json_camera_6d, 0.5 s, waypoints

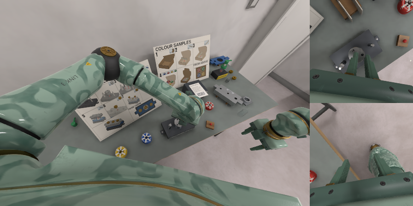R 444 177 507, 0 57 82, 9 82 -57, 63. L 144 82 554, 13 31 94, 91 34 -24, 18. Base. Camera 612, 0 -56 -83
{"right": {"position": [0.444, 0.177, 0.507], "rotation": [0.996, -0.069, 0.050, 0.086, 0.820, -0.566], "gripper": 0.063}, "left": {"position": [0.144, 0.082, 0.554], "rotation": [0.398, -0.888, 0.232, 0.908, 0.344, -0.241], "gripper": 0.018}, "base": [0.000, 0.000, 0.000]}

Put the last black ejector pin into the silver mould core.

{"right": {"position": [0.443, 0.177, 0.507], "rotation": [0.996, -0.070, 0.050, 0.086, 0.820, -0.566], "gripper": 0.063}, "left": {"position": [-0.009, -0.012, 0.485], "rotation": [0.399, -0.886, 0.235, 0.908, 0.347, -0.235], "gripper": 0.021}, "base": [0.000, 0.000, 0.000]}
